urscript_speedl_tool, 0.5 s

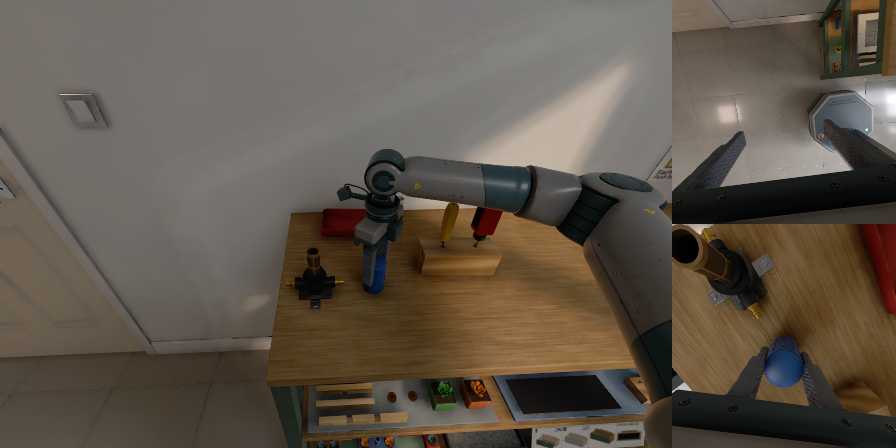R 93 473 461, 0 100 0, 59 0 81, 51. L -504 235 149, 0 100 0, 99 0 10, 128. Base. Head -6 36. Camera 522, 0 58 81, 100 0 0

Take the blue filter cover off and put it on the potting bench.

speedl(in_tool([0.000, 0.000, 0.001, 0.00, 0.00, 0.02]), a=5) # right
rq_move(116) # right
speedl(in_tool([0.000, 0.000, 0.000, 0.00, 0.00, 0.00]), a=5) # left
rq_move(0) # left
set_base([0.000, 0.000, 0.000])
set_head([0.00, 0.00])
